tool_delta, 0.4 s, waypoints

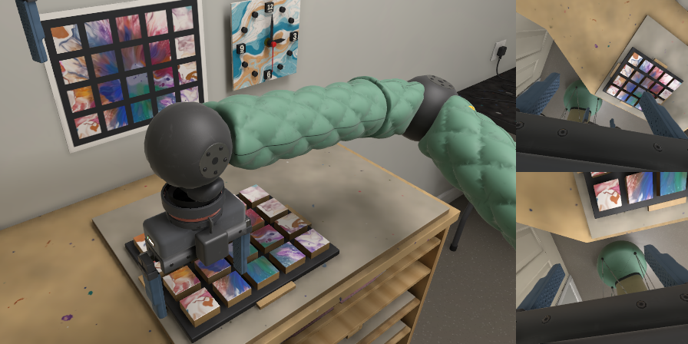R -70 430 376, 0 100 0, 80 0 60, 110. L -314 180 486, 0 100 0, 58 0 81, 110. Camera 611, 0 56 83, 100 -1 0

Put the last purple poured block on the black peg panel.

R491498496500499500500 L500500500
